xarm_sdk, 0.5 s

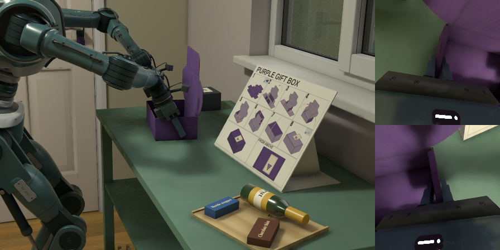R 531 -120 27, 46 -5 -89, 0 -100 6, 19. L 525 117 48, 47 0 -88, 0 -100 0, 12. Base. Camera 165 -1870 581, 21 94 -28, 98 -21 2
right.set_servo_cartesian([530.9, -120.1, 26.7, 176.3, -27.3, 1.8])
right.set_gripper_position(148)
left.set_servo_cartesian([525.4, 116.7, 47.8, -179.9, -27.9, 0.0])
left.set_gripper_position(89)
base.move(0.0, 0.0, 0.0)

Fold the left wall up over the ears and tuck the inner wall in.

right.set_servo_cartesian([531.1, -118.3, 21.7, 176.5, -27.4, 2.0])
right.set_gripper_position(144)
left.set_servo_cartesian([529.6, 120.1, 29.6, -177.8, -28.2, 0.0])
left.set_gripper_position(46)
base.move(0.2, -0.1, 0.0)
